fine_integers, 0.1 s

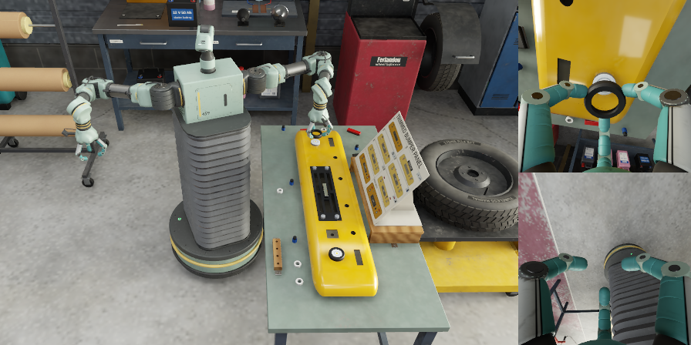R 61 -560 128, 0 0 -100, -61 79 0, 54, tips 0 -35 136, 30 17 136, -30 17 136. L 244 453 120, 0 -1 -100, 42 -91 0, 53, tips 0 35 140, 30 -17 137, -29 -17 137. Base. Camera 1784 -461 1382, -70 29 -65, 36 93 2
6082,-55997,12800,10137,-29695,39,5408,0,-3535,13619,3042,1720,13582,-3024,1726,13557,24447,45256,12029,30621,6796,-45,5305,0,3532,13966,2999,-1727,13717,-2901,-1704,13656,0,0,0

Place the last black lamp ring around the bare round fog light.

6083,-56003,12794,10138,-29697,31,5447,0,-3597,13617,3041,1674,13597,-3063,1682,13573,24470,45284,11480,30623,6797,-45,3847,0,2653,13666,1911,-1133,13325,-1983,-1188,13340,-6,2,0
